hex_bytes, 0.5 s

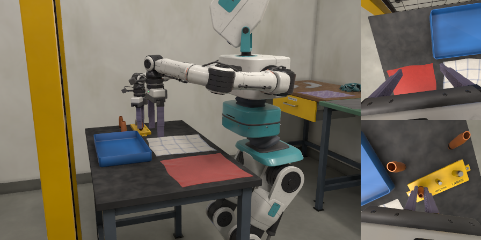R -222 469 1788, 0 100 0, 28 0 96, 20. L -100 352 1284, 0 100 0, -32 0 95, 128. Base. Camera 1313, 0 24 97, 100 1 0

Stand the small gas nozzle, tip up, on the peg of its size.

80080084C800800800B9E800800800800800800000800800800
